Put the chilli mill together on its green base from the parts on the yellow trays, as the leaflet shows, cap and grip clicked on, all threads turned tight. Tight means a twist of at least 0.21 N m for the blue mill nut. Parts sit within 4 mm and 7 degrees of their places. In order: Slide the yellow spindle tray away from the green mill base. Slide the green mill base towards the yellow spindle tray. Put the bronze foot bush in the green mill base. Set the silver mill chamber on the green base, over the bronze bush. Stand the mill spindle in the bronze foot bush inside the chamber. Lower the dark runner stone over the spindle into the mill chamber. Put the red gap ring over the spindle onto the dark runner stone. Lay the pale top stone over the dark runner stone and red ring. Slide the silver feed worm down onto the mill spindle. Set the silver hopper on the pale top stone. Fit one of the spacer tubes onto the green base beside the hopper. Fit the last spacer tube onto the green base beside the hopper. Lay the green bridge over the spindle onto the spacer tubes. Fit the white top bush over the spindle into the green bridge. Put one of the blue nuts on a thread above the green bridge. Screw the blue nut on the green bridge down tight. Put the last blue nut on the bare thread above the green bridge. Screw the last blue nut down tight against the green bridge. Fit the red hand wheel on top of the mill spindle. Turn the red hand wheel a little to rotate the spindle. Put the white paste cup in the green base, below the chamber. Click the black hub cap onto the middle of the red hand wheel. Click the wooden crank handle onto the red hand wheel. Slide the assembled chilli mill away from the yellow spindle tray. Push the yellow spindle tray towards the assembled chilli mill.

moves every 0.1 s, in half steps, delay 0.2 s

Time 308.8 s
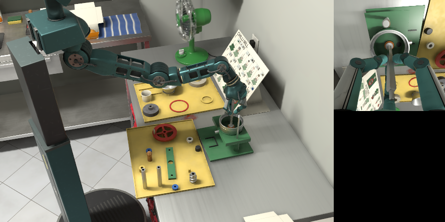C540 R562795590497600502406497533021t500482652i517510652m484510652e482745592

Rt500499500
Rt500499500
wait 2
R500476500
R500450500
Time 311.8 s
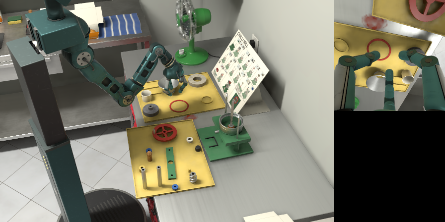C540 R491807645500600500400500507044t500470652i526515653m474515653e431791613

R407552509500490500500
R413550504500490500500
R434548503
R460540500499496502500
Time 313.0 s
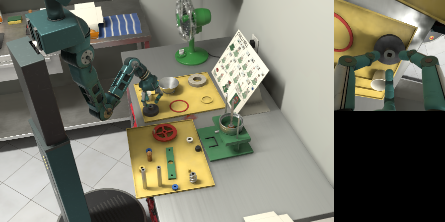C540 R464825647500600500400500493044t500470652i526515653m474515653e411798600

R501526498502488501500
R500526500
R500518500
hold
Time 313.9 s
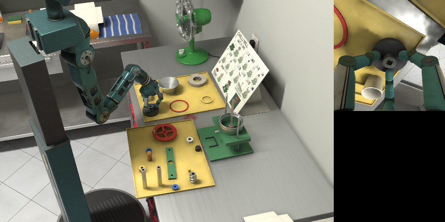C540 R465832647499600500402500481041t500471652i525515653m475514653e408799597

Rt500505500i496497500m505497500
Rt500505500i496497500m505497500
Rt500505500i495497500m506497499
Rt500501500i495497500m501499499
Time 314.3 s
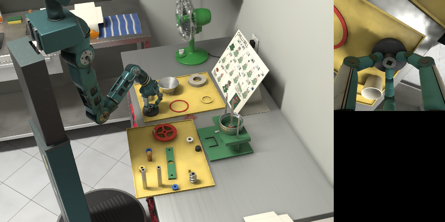C540 R465832647500600500402500481028t500478652i520512653m481511653e408799597

Rt500503499i496498499m505497498
Rt500509496i489494494m513493494
Rt500513494i486492491m517490491
Ri486492492
hold
Rt500511495
hold
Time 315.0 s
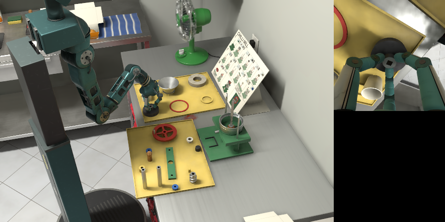C540 R465832647499600500402500481022t500481652i517510652m483510653e408799596

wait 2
R500498500
hold
R502496501
hold
R500498500
hold
R500494500
R500474500
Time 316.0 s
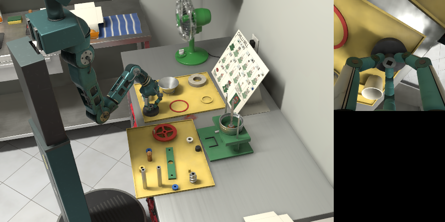C540 R465832647499600500402500481022t500481652i517510652m483510653e408799597

R506452500
R529436501500504500500
R554426502498510499500t500513494i484491491m517489490
R575426500498514499500t500515493i483490490m519488489
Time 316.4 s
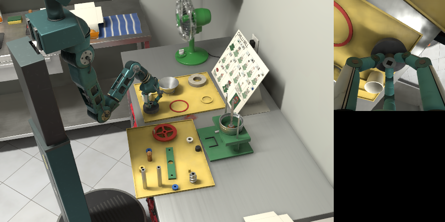C540 R467824647500600501402500482022t500481652i517510652m483510653e412798600

R587432498500516500500t500516492i481489488m521487487
R590440493500518500500
R590440488500518500500i481489489
R589440484500516500500
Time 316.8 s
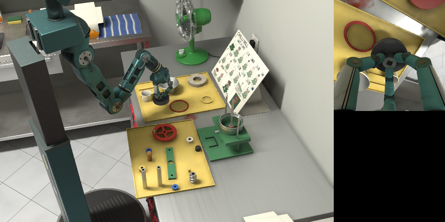C540 R484810647500600500400500493022t500481652i517510652m483510653e427793611

R588438479501516498500
R587440475501516498500
R588440473500516500500
R587442469500516500500
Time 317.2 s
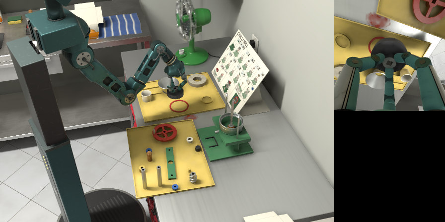C540 R502798643500600501400500505022t500481652i517510652m483510653e443784616

R585442464501516498500
R582442459499516497500
R583442457499514497500
R582444452500514500500
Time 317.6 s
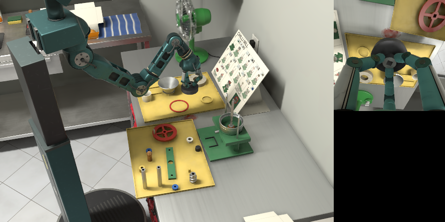C540 R520787636499600501401499516022t500481652i517510652m483510653e458773616

R581444450501516498500
R577444447501516498500
R574444443501514498500
R572446438501514498500m521487487
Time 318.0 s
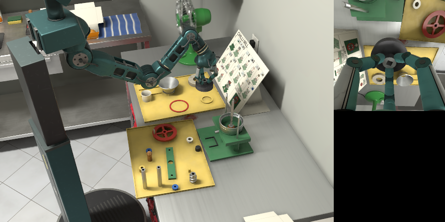C540 R537776626499600501404499527022t500481652i517510652m483510653e471759613

R570446436501514498500m521487487
R568446435501514498500m521487487
R566448435501514498500m520487487
R557466438500512500500m520487487
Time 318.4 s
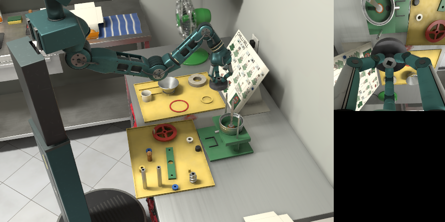C540 R552766613499600501407499536022t500481652i517510652m483510653e481743606

R546486447500510500500m520487487
R527514468499506497500m520487488
R510530488m520487488
R500526500m520487488
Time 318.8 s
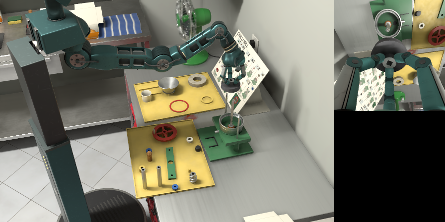C540 R561762602499600501410499543022t500481652i517510652m483510652e485730601

R499508502m520487488
Rm520487488
Rm520486488
Rm520486488
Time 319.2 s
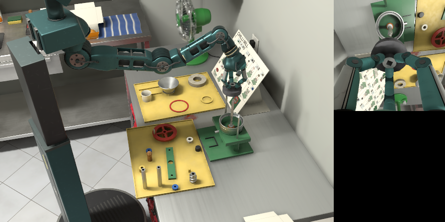C540 R562766602500600501410500543022t500481652i517510652m483510652e485733600

Rm520486488
R497498501m520486487
Rm520486487
Rm520486488
Rm520486488
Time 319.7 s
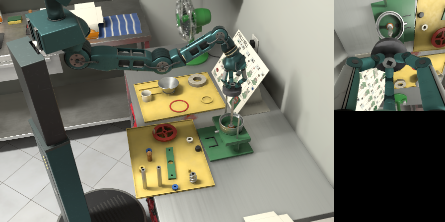C540 R561766602500600501410500543022t500481652i517510652m483510653e485733601

Rm520486488
Rm520486487
R499498491m520486487
R500498479m520486488
R500500466503500499500m520486488
R501500463m520486488
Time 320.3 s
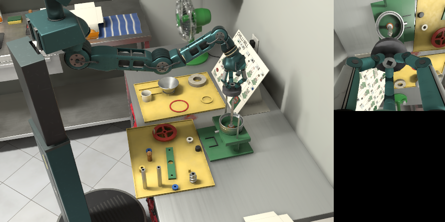C540 R561766601500600501410500543022t500481652i517510652m483510653e485734599

R500502460503498499500m520486487
R501502463m520486487
R500506473m520486488
R500510487m520486488
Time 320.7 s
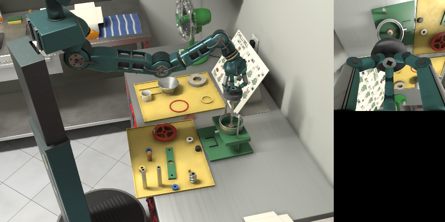C540 R562767593501600502409500542022t500481652i517510652m483510653e485736594

R499514497m520486488
R498516499m520486487
R498516499m520486487
R498516499501500498500m520486488
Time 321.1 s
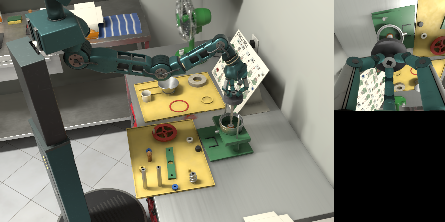C540 R562770591501600502409500542022t500481652i517510652m483510653e484738593

R498512499m520486488
Rm520486488
Rm520486487
Rm520486487
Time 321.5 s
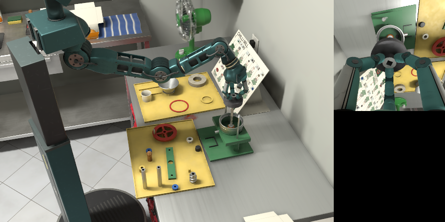C540 R562773590502600503409500542022t500481652i517510652m483510653e483740593

Rm520486488
R500508500m520486488
R500526500m520486488
R498548499m520486487
R500560500m520486487
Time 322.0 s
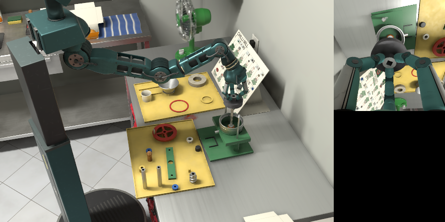C540 R562776590501600503409500542022t500481652i517510652m483510653e483741593

R498566499m520486488
R500566500m520486488
R497566501m520486488
R497562501m520485488
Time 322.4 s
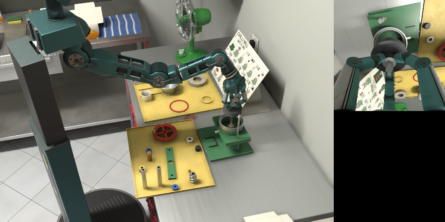C540 R562789590501600503409500542022t500481652i517510652m483510653e481747593

R498550499m520485488
R500534500m520485487
R500520500t500508496i490495495m510492494
Rt500501500i499500500m501500500
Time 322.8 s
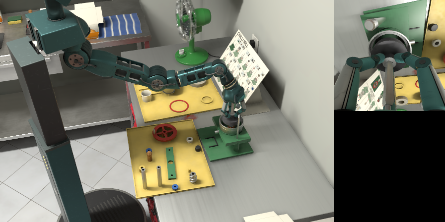C540 R562801590501600503409500542022t500481652i517510652m483510653e479750593

Rt500499500i501500500m499500500
Rt500499500i501501500m499501500
Rt500498499i501501499m499501499
Rt500493500i506504500m493504500
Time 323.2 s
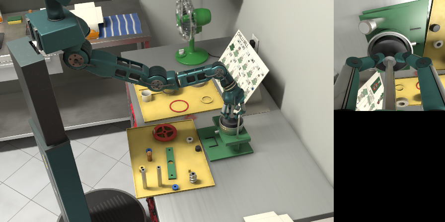C540 R562801591502600503409500542024t500480652i518510652m482510653e479751593

Rt500493500
Rm495503500
hold
hold
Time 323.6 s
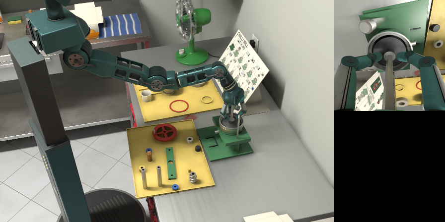C540 R562801591502600503409500542038t500473652i523513652m476514653e479751593

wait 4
R500502500
hold
hold
hold
R500476500
R500450500
R502420501
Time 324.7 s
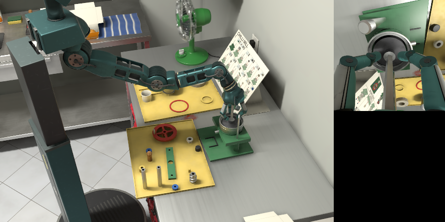C540 R562801591502600503409500542039t500472652i524514652m475514653e479750593

R500410500
R500416500
R498438499
R500466500
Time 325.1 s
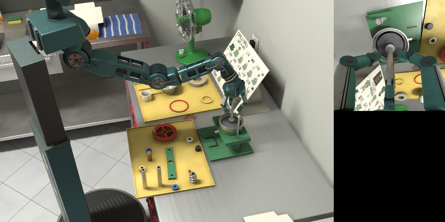C540 R562785591502600503409501542039t500472652i524514652m475514653e482745593

R500488500
R500498500
hold
Rt500499501i501500501
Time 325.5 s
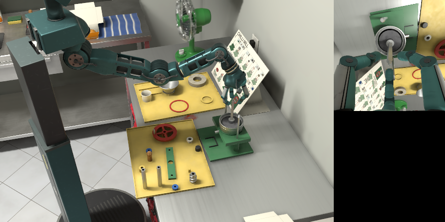C540 R562779591502600503409500542039t500472652i524514652m475514653e482743593

Rt500491503i507504503m493504502
Rt500477505i523513505m477513505
Rt500459503i538522502m462522502
Rt500456498i540523497m460523497
Ri529516495m472516495
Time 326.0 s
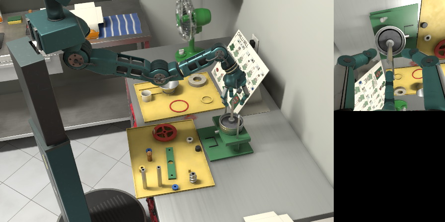C540 R562779591502600503409500542086t500449657i544526658m455526658e482743593

Rt500482495
hold
hold
Rt500499500
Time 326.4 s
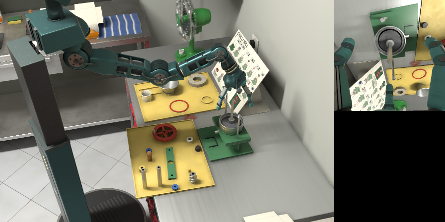C540 R562779591502600503409500542148t500416652i572542653m428542653e482743593

R499500504t500507501i498499500m502499500
R494496519t500515501i493496500m507496500
R485494541t500512500i490494500m510494500
R470496568499502502500t500508499i491495499m509495499
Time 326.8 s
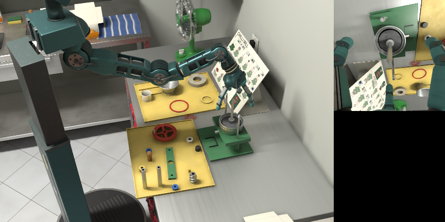C540 R562779592502600503409500542143t500422653i570540653m430540653e482743594

R459502590t500505499i491495499m509495499
R450504600499502502500t500505500i490495500m509495500
R442506599t500505500i489494500m510494500
R435506593499502502500t500506500i489494500m511494500
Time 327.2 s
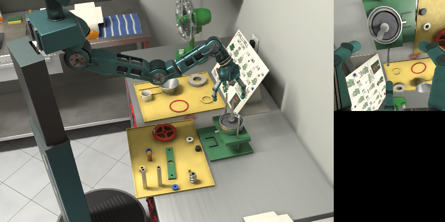C540 R554779608501600502410500543117t500432652i558533652m443533652e479749603

R430506589500504500500t500507500i490494500m510494500
R426504584501504498500t500508500i489494500m510494500
R421506580502502494500t500508500i489494498m511494498
R416506574503502490500t500508500i490494494m510494494
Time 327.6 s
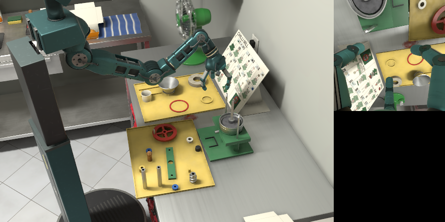C540 R540780627502600502411501545093t500440653i545526652m455526652e471758614

R409506570505502489500t500509500i490494489m510494490
R405506563505502489500t500509500i489494486m511494486
R401506555507502492500t500512495i490494490m510494490
R397506548507502492500t500512490i491495494m510494494
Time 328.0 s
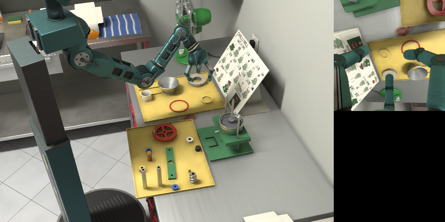C540 R522781641511599505412507547063t500451653i531518642m469518642e458770622

R397510541509502492500t500511487i492495498m508495498
R400524532509502492500t500511489i495497500
R409542522508502494500t500510493i497498500
R439570514504500501500t500508497
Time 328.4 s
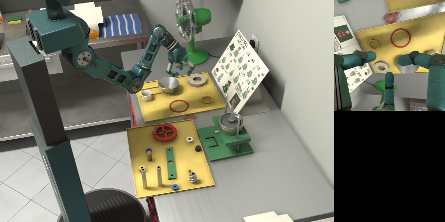C540 R501783650518598511413511549038t500466639i521512636m479512636e443780625

R470590508497500510500t500506499
R493602502492500512500t500505500
R502604501492500512500t500499499i497499499m502499499
R504604501492500512500t500500498i494497497m506497497
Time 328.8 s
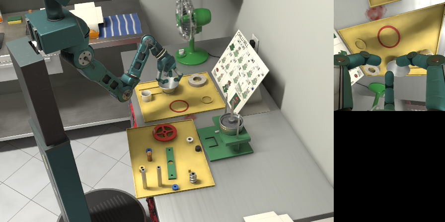C540 R493800652515598510413508549030t500476636i520511636m480511636e433788620

R502602501492500512500t500501500i499499500m501499500
R500600500493500510500t500505499i497498498m503498498
R500598500493500510500t500502501i503502502m497502502
R500582500493500510500
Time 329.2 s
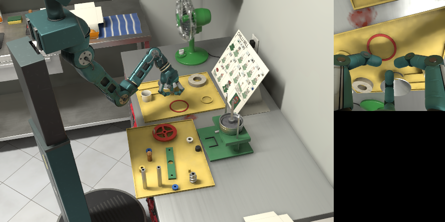C540 R493822652506600504413503549024t500477636i517510635m483510635e430790616

R502562501495500509500
R502532501
R500512500
hold
